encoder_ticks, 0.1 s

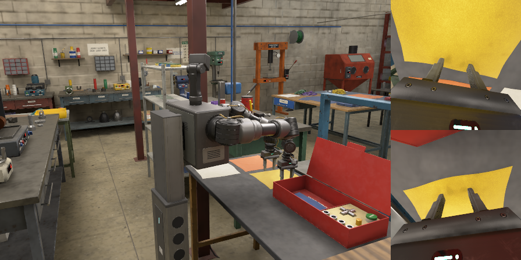R joints 86 -1 -114 55 -68 10 67, 608 -72 31, 0 0 -100, -99 14 0, 55. L joints 89 -1 -128 51 -58 22 -130, 638 116 30, 0 0 -100, -99 15 0, 55. Torso joints 773. Base. Camera -631 -1328 773, 44 86 -25, 89 -46 -3
3021,2036,753,2669,1278,2159,2808,55,3060,2039,595,2629,1384,2297,567,55,773,0,0,2048

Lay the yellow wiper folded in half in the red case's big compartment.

3009,2033,747,2654,1287,2158,2799,55,3048,2034,590,2617,1391,2296,565,55,773,0,0,2048
